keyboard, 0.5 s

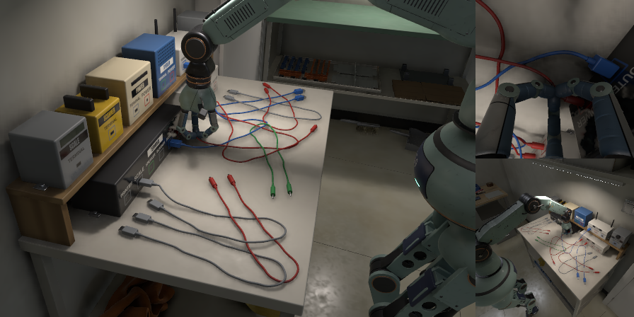R -87 546 954, -5 100 2, -95 -6 31, 0, tips 0 -7 133, 8 4 133, -6 2 132. Base. Camera 565, 2 54 84, 100 -4 0

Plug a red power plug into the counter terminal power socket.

> a10 f1 w3 z28
